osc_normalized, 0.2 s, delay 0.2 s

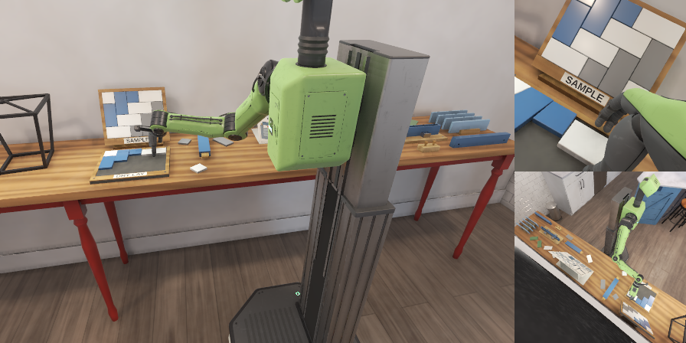R 502 -593 33, 18 -13 -97, 9 -98 15, 56, tips 15 10 124, 24 82 125, 7 82 125, -10 42 57. Base. Camera 314 663 628, -19 -84 -51, -98 20 2

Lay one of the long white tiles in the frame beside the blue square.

[0.002, -0.033, -0.002, -0.002, 0.002, -0.008, -0.16, 0.000, 0.000, 0.000, 0.000, 0.000, 0.000, 0.000, 0.000, 0.000, 0.000, -0.004, 0.009, 0.000, 0.000, 0.000]
